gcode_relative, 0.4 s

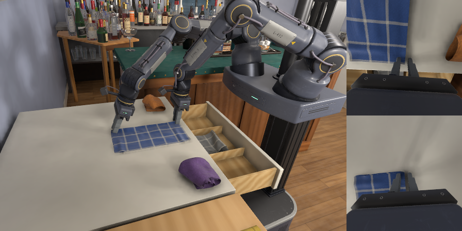R 720 -113 797, 37 -7 -93, -10 -99 3, 19. L 454 -92 795, 8 -4 -100, -9 -100 3, 19. Base. Camera 837 680 1301, -37 -79 -49, -91 41 4

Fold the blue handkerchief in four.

T1 G91 G1 X-0.4 Y-11.1 Z0.0 A0.0 B0.0 C0.0 S18.6
T2 G91 G1 X-0.8 Y-11.2 Z0.0 A0.0 B0.0 C0.0 S18.6
